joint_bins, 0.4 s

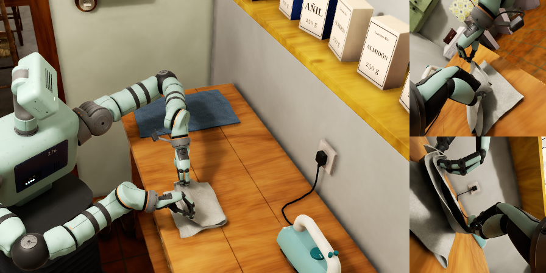R joints 95 21 -71 91 27 -55 69, 572 204 933, 58 31 -75, 37 73 58, 0, tips 12 38 103, 20 45 105, 4 42 104. L joints 22 98 4 128 111 -67 34, 457 296 937, 1 0 -100, -86 52 -1, 2, tips 14 -35 102, 17 -49 105, 4 -49 105. Torso joints 146. Camera 1198 -520 1924, -50 63 -59, 76 64 4

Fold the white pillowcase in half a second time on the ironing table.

122 133 124 136 136 122 126 0 127 120 133 128 133 131 128 130 129 135 127 115 141 112 133 143 0 128 128 128 128 128 128 128 128 128 128
